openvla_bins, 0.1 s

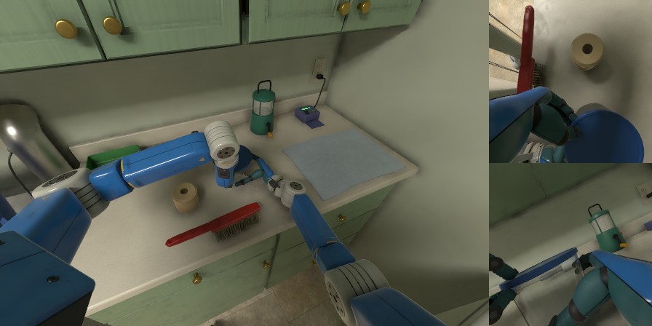R -19 21 779, -95 7 29, 10 -85 52, 96, tips 16 -19 120, 22 111 121, 5 106 125. L -49 23 682, 16 -14 98, 11 -98 -16, 9, tips 15 -38 123, 21 -62 125, 5 -63 125. Base. Camera 589, 0 -72 -69

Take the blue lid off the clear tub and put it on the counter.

128 128 128 128 128 128 255 128 128 128 128 128 128 128 128 128 128 128 128 128 126 127 1 129 127 127 128 129 127 128 128 128 128 128 128
